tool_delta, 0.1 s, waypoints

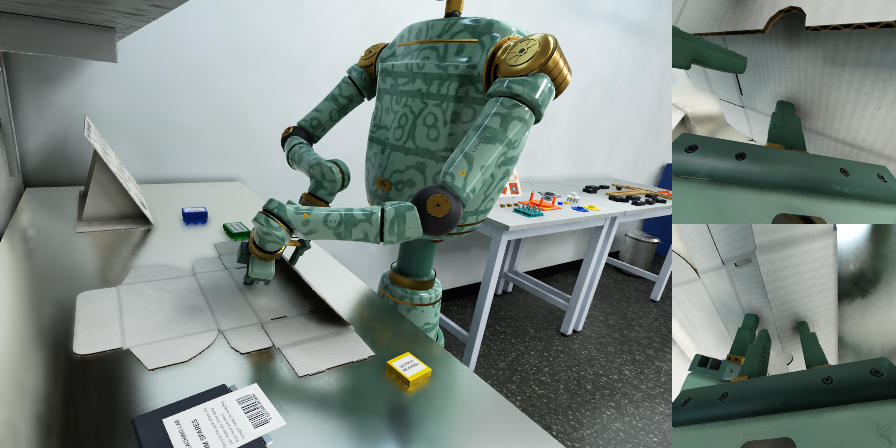R -77 384 849, -40 88 -24, 77 47 44, 34. L -151 426 802, -32 83 45, 15 52 -84, 0. Base. Camera 1353, 3 33 94, 100 -10 0

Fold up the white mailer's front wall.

R501500502500500500501 L504502505499501500500 B500500500
